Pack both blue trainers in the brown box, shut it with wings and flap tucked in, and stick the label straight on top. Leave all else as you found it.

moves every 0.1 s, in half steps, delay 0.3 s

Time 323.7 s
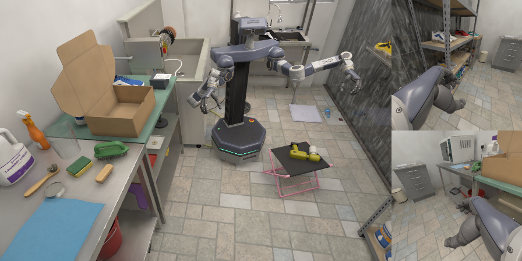C540 R515682518532571438418488444084t515497624i521596625m504596626r487597622l472597606e484713593 L717674543454573449443520580041t515481624i521425625m504425625r488425622l473423609e655665587

R501454502e499454498 L501454502e500456500
R501456502e499456498 L501456502e500458500
R499458503e502460499 L499458503e500462500
R499456503e502460499 L499458503e500460500
R501454502e501456497 L501456502e500458500
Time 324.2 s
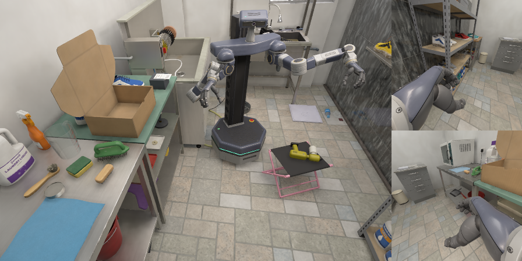C540 R515671518532571438418488444084t515497624i521596625m504596626r487597622l472597606e484702594 L718663543454573449443520580041t515481624i521425625m504425625r488425622l473423609e655653587

R502458504e500458500 L502458504e500458500
R502458504e500460500 L502458504e500460500
R501456502e501458497 L501456502e500460500
R501456502e501458497 L501456502e500460500
R501458502e500458500 L501458502e500460500
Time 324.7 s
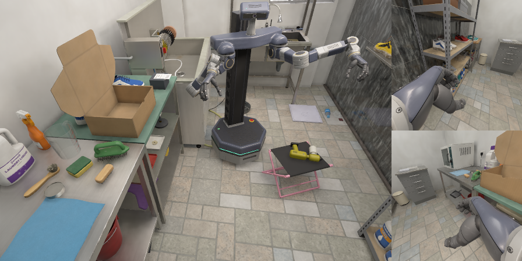C540 R515659518532571438418488444084t515497624i521596625m504596626r487597622l472597606e484691594 L718651543454573449443520580041t515481624i521425625m504425625r488425622l473423609e655641587

R501458502e500460500 L499460503e500460500
R499458503e502460499 L499458503e500460500
R499456503e501460497 L501458502e500460500
R501458502e499458498 L502458504e500460500
R502460504e500460500 L502460504e500462500
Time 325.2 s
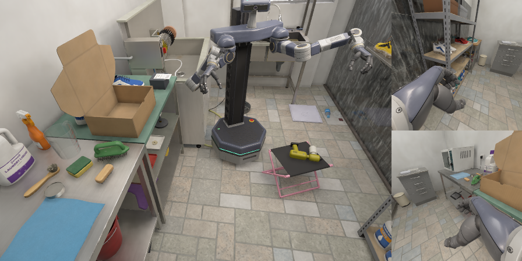C540 R515648518532571438418488444084t515497624i521596625m504596626r487597622l472597606e484679594 L717640543454573449443520580041t515481624i521425625m504425625r488425622l473423609e655630587

R502460504e502462499 L501460502e500462500
R501458502e502462499 L499460503e500462500
R501460502e500460500 L499460503e500460500
R499464503e501464502 L501464502e500462500
R499468503e502468504 L502468504e500466500
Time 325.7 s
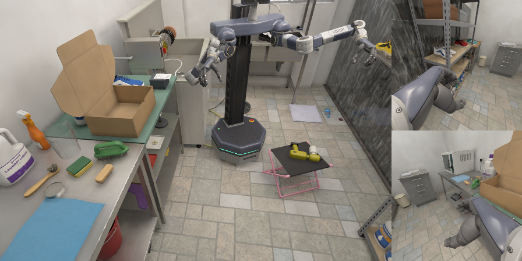C540 R515637518532571438418488444084t515497624i521596625m504596626r487597622l472597606e484668594 L718629543454573449443520580041t515481624i521425625m504425625r488425622l473423609e655619587

R501474502e504474505 L502474504e499472498
R502480504e503482501 L501482502e499482498
R502486504e501488497 L501488502e500490500
hold
hold
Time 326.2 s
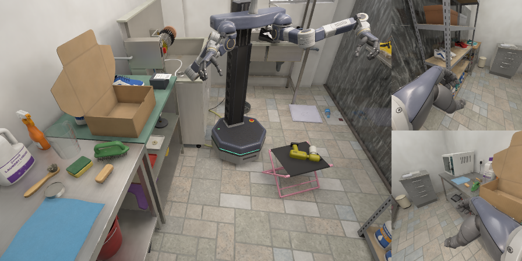C540 R515629518532571438418488444084t515497624i521596625m504596626r487597622l472597606e484659595 L718620543454573449443520580041t515481624i521425625m504425625r488425622l473423609e655609587

L499498503
hold
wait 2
B502499493
B506497481
B511495468
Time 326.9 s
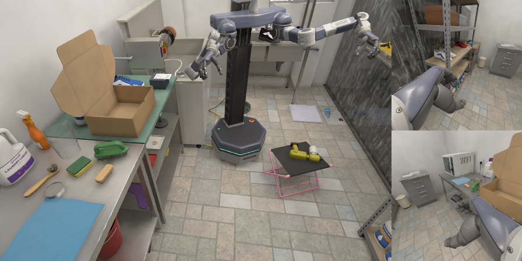C540 R515628518532571438418488444084t515497624i521596625m504596626r487597622l472597606e484658595 L717620543454573449443520580041t515481624i521425625m504425625r488425622l473423609e655608587

B516493456
B519491446
B521490437
B523488431
B525487427
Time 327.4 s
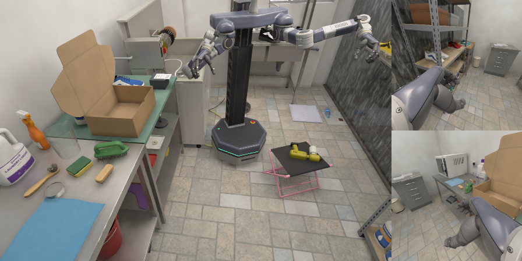C540 R502627520526571435413488452084t515497624i521596625m504596626r487597622l472597606e478657599 L706619527450573454451520585041t515481624i521425625m504425625r488425622l473423609e647608576

B525487426
B525488426
L502498504 B524489430
B522490436
B519491444
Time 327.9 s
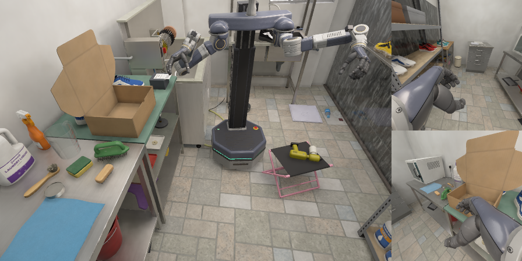C540 R465628532509571430404488476084t515497624i521596625m504596626r487597622l472597606e462657615 L663620486439573468474520595041t515481624i521425625m504425625r488425622l473423609e620608548

B515492454
B511494466
B507496478
hold
hold
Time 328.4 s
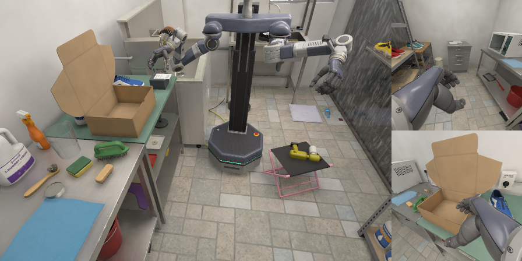C540 R436628551493571430401488498084t515497624i521596625m504596626r487597622l472597606e453658632 L619620460434573483497520598041t515481624i521425625m504425625r488425622l473423609e591608531

hold
hold
hold
hold
hold
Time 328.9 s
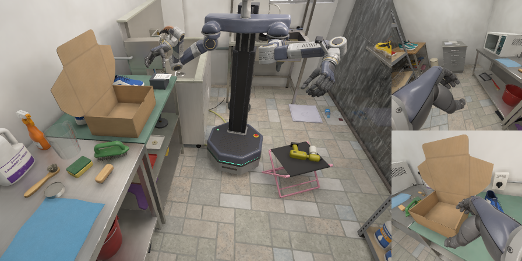C540 R432627555490571431401488502084t515497624i521596625m504596626r487597622l472597606e452657635 L611619457433573486500520598041t515481624i521425625m504425625r488425622l473423609e586608529

hold
hold
R489498509500506500500
R468498518499514498500
R448500531499524498500
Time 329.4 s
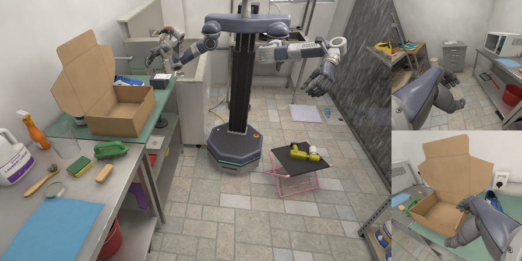C540 R432628555490571431401488502084t515497624i521596625m504596626r487597622l472597606e452657635 L611619457433573486501520598041t515481624i521425625m504425625r488425622l473423609e585608529

R433504542499532498500e500496515
R424512550499534498500e504498520
R420516556499536498500e506504519
R419522559499538498500e508506518
R423522559499536498500
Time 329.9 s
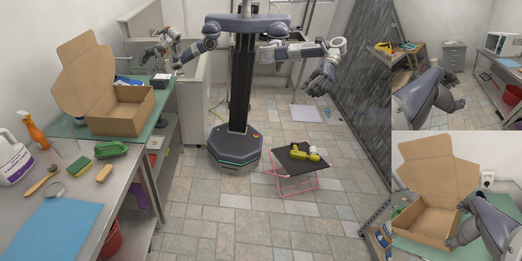C540 R418628562477571434403490522084t515497624i521596625m504596626r487597622l472597606e452657637 L611619457433573486501520598041t515481624i521425625m504425625r488425622l473423609e586608529

R429522557500536500500
R434520554500538500500
R441516549500538500500e496494502
R445512545500536500500
R451506543500536500500
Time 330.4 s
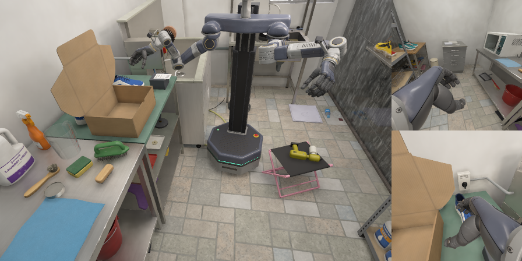C540 R395635578458572445416492554084t515497624i521596625m504596626r487597622l472597606e454659642 L611619457433573486501520598041t515481624i521425625m504425625r488425622l473423609e586608529

R456504539499536498500
R458502533497538499500
R459500531497538499500e482476479
R462502529500536500500e482472479
R462504529500536500500
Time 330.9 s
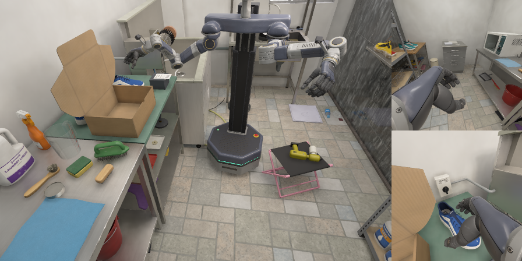C540 R380638590442572462439493579084t515497624i521596625m504596626r487597622l472597606e452657640 L611619457433573486501520598041t515481624i521425625m504425625r488425622l473423609e586608529

R463510525499536498500
R463518520499532498500
R471526513500522500500
R480530509500514500500
R491520504
